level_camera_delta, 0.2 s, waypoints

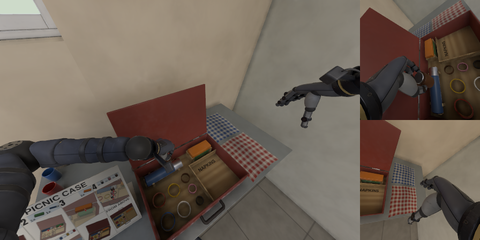R 394 264 334, 0 100 0, -5 0 100, 96, tips 15 -12 123, 21 106 124, 4 106 125, -13 107 122, -28 104 102. L -59 496 292, -5 100 3, -59 -1 -81, 23, tips 14 -20 124, 15 -70 125, 6 -45 63, -10 -43 56, -22 -42 51. Base. Head -3 42. Camera 733, 0 67 75, 100 0 0

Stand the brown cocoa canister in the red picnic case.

R500500500t500500500 L540531502499493497484t503478495i503522494m500500500r500500500l500500500 B500500500
